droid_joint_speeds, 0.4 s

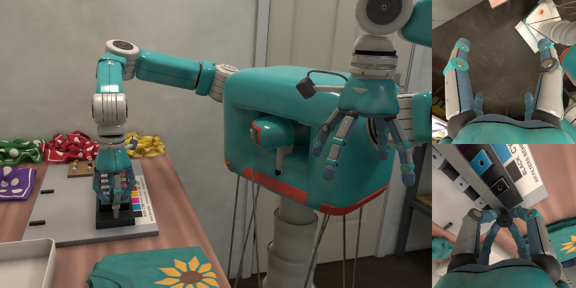R joints 98 53 -94 100 -79 73 169, 470 -179 91, 0 0 -100, 26 97 0, 22, tips 0 -17 122, 18 0 123, 0 18 123, -17 0 123. L joints 100 94 -61 124 -57 104 -32, 317 333 301, 1 1 -100, 0 -100 -1, 126, tips 0 73 123, 73 0 123, 0 -73 123, -73 0 123. Torso joints 379. Base. Camera 817 598 488, -62 -73 -30, -77 64 3

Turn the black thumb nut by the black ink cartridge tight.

[-0.05, 0.01, 0.07, 0.00, -0.04, 0.04, -0.84, 0.76, 0.000, -0.031, 0.011, 0.043, -0.001, 0.016, 0.000, 0.041, 0.016, -0.044, -0.001, 0.017, 0.00, 0.00, 0.00, 0.00, 0.00, 0.00, 0.00, 0.00, 0.000, 0.000, 0.000, 0.000, 0.000, 0.000, 0.000, 0.000, 0.000, 0.000, 0.000, 0.000, 0.000, 0.000, 0.000, 0.000]
